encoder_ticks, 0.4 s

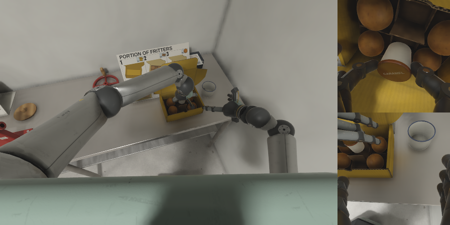R joints -10 16 17 117 -58 -42 130, 532 -261 998, 70 29 -65, 35 -94 -5, 126, tips 0 -76 145, 23 74 147, 0 74 147, -23 74 147. L joints 60 -3 -79 55 -57 -45 62, 629 -94 923, 39 -6 -92, -36 91 -21, 43, tips 0 32 145, 23 -77 145, 0 -29 146, -23 -78 145. Torso joints 905. Base. Camera 123 -3 1615, 51 -1 -86, -2 -100 0
1932,2226,2238,3379,1389,1574,3527,126,0,-76,145,23,74,147,0,74,147,-23,74,147,2731,2014,1148,2676,1397,1531,2749,43,0,32,145,23,-77,145,0,-29,146,-23,-78,145,905,0,0,2048

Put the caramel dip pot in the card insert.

1931,2226,2238,3379,1389,1574,3527,126,0,-75,145,23,74,147,0,74,147,-23,74,147,2710,2000,1115,2624,1472,1556,2701,29,0,22,143,23,-77,145,0,-14,143,-23,-78,145,905,0,0,2048
